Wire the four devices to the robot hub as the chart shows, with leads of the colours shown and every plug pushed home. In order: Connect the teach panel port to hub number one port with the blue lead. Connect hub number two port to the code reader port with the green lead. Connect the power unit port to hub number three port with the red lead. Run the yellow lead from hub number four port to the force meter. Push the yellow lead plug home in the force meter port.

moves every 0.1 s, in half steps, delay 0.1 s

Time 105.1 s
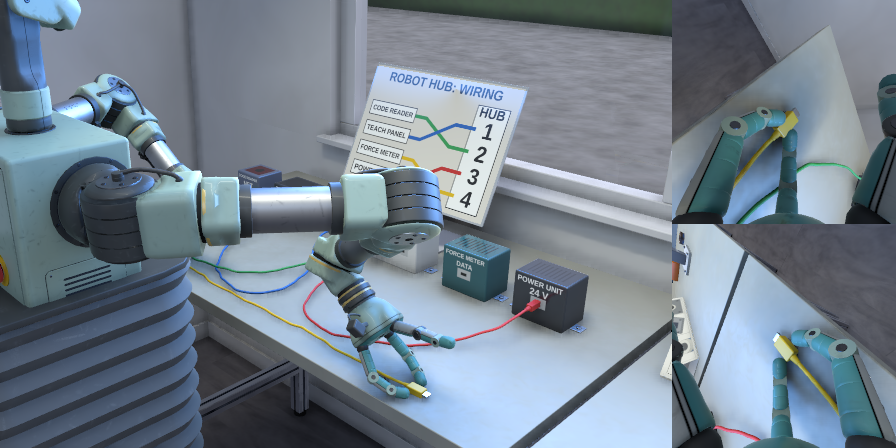C521 R531667506555567450451574545091t500383623i521506647m479506647e523584485 L395667644449567554453426548072t500605633i513501643m487501643e378583640

Ri503521501m498521501
Ri502506499m498506499
R499508497i503510498m498509498
R498504499i503513498m497512498
R498498499i504517500m496517500
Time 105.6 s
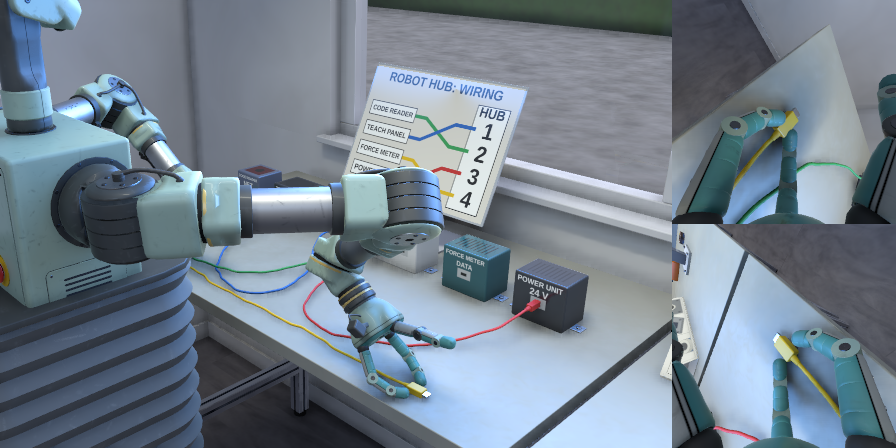C521 R532667506555567450451574545092t500383623i522506644m479506644e523584485 L395667644448567554454426548072t500605633i513501643m487501643e378583640

R496496498i504520503m495521502
R496498498500498500500i500518504m497519504
hold
hold
hold
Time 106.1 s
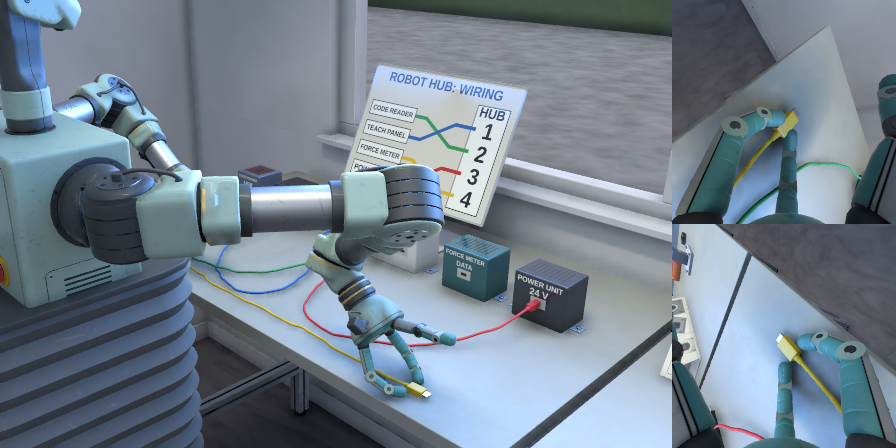C521 R532665505555567450451574545097t500383623i521514645m478515645e523583485 L395666644449567554453426548072t500605633i513501643m487501643e378583640

hold
Ri492493502m508494502
Ri491493501
hold
Ri498499501m502499502
Ri502502503m498502503
Ri502502503
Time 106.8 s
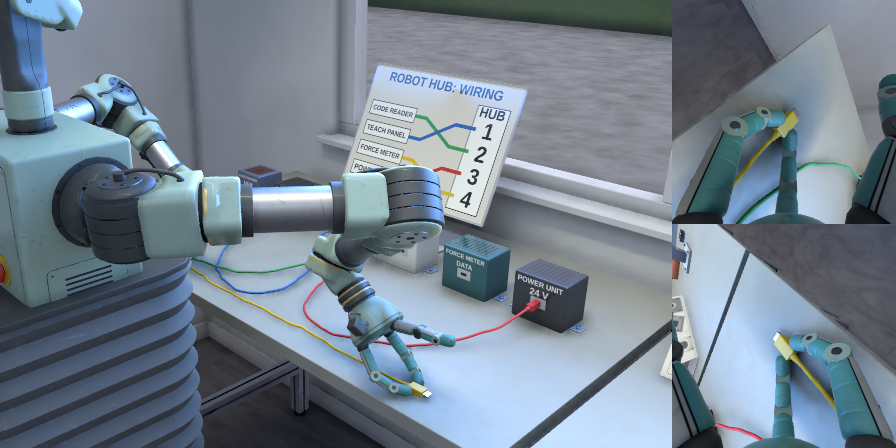C521 R531666506555567450450574545084t500383623i515507646m484507647e523583485 L395667645448567553454426548072t500605633i513501643m487501643e378583640

Ri502501503m497502503
Ri503500503m496501503
Ri504500503m495501503
Ri505500503m494501503
Ri506501503m494501503
